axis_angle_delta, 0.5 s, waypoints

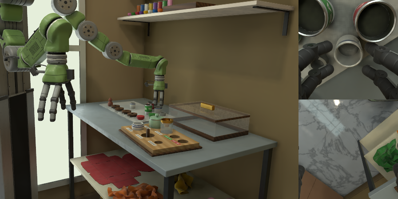R 323 -372 209, 0 0 -100, 0 100 0, 126, tips 18 -74 147, 18 74 147, -18 74 147, -18 -74 147. L 538 506 61, 0 0 -100, -3 100 0, 42, tips 19 29 147, 18 -29 147, -18 -28 147, -18 28 147. Base. Camera 737 -1198 429, -15 97 -19, 99 16 3

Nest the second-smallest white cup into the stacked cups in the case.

right position: 0.0 0.0 0.0; rotation: 0.47 -0.88 0.00 0.1
left position: 0.0 0.1 -1.2; rotation: 0.54 -0.79 0.28 0.1; gripper: 4.2; thumb: 0.0 0.0 0.0; index: 0.0 0.0 0.0; middle: 0.0 0.0 0.0; ring: 0.0 0.1 0.1
base: 0.0 0.0 0.0
